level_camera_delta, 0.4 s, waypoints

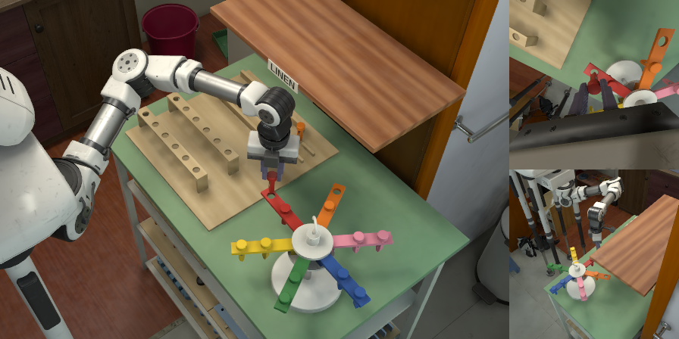R 50 1156 934, 0 100 0, 99 0 -14, 23. Camera 1411, 1 77 63, 100 -1 0

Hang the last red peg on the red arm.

R499513499498499500477
